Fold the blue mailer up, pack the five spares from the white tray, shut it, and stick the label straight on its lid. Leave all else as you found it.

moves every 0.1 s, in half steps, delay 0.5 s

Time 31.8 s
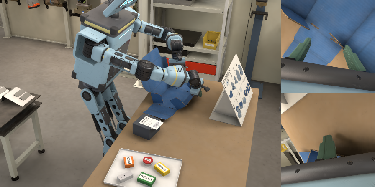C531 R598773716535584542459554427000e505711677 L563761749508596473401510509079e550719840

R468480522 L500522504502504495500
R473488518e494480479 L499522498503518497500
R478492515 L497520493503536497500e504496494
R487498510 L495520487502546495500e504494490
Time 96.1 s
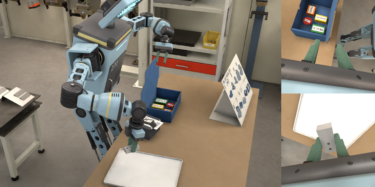C531 R491756562484598492542500409030e423688570 L531728739477571433405500532040e510691845

R538502638500530500500e596498524
R538500638502528499500e601500532
R538500638502528499500e603502541
R537500636502530499500e605504552
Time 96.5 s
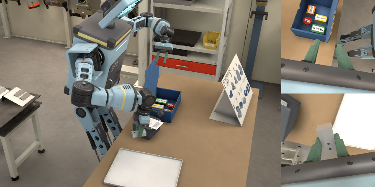C531 R499756592483598496521500402030e437686570 L531728739477571433405500532040e510691845

R537498636500530500500e602504560
R536502637500530500500e599508570
R537500634500528500500e593506577
R532500617502520499500e579506574
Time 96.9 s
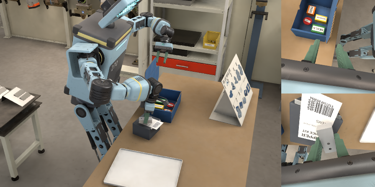C531 R508756622482598500499500400030e458685575 L531728739477571433405500532040e510691845

R524500592502510499500e558506563
R514500550
hold
R500502500
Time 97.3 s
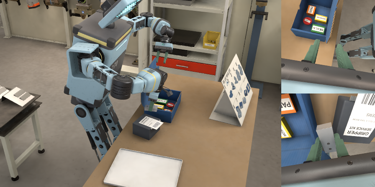C531 R516756651483598503477499403030e480686587 L531728739477571433405500532040e510691845

hold
R500502500
R499524498
R499550496
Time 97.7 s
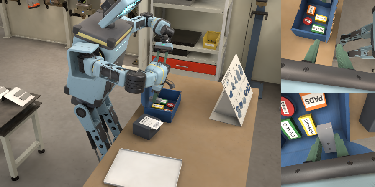C531 R521756671483598505468500405030e493687600 L531728739478571433405500532040e510691845

R499568496
R499574498
R498570501
R498558501
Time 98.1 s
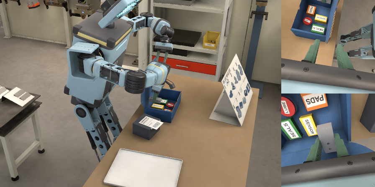C531 R521757671484598506468500405030e493688600 L531728739477571433405500532040e510691845

R500540500
R500522500
hold
R500502500500500500512
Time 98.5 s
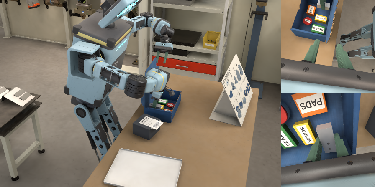C531 R521770670483598506468500405030e494695601 L531728739477571433405500532040e510691845

hold
hold
hold
hold
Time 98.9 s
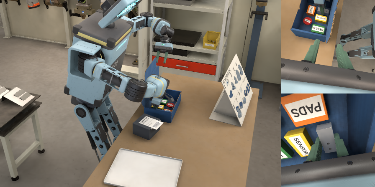C531 R521779670483598506468500405030e494701603 L531728739477571433405500532040e510691845

hold
R500462500e503472497
R501420497499498498500
R507394486501492493500
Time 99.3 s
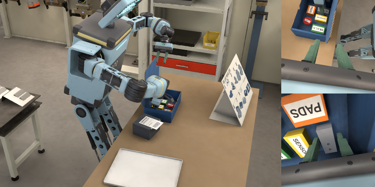C531 R521779670483598506468500405042e494701603 L531728739477571433405500532040e510691845

R510392470506482489500
R517406441512462476500
R526432414517444463500
R528456398518438458500
R528468394518438458500
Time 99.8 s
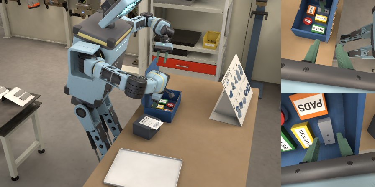C531 R521768670485599506469501405042e494695601 L531728739477571433405500532040e510691845

R517470403517442461500
R501466416516446465500e384502448
R469458444516444464500
R433450479517442461500
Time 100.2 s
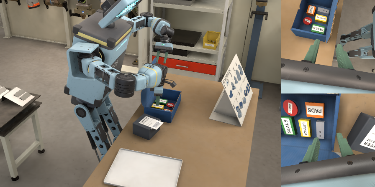C531 R525750656503599513502513401042e481686588 L531728739477571433405500532040e510691845

R407450510518440458500
R398450526520436458500
R402454531518436460500
R414460528516444464500
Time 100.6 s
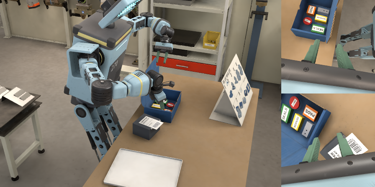C531 R527743636521593531547518414042e456687574 L531728739477571433405500532040e510691845

R437472521513460473500
R468486513508478488500
hold
hold
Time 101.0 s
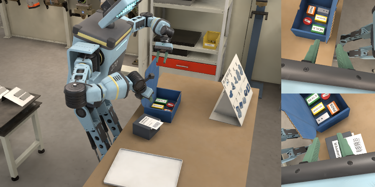C531 R507732638529579554584506446042e427688569 L531728739477571433405500532040e510691845

hold
R507512517501500504500 L491510482499500498500
R515524533500502506500 L481522463499500496500
R519530542500500506500 L481530454
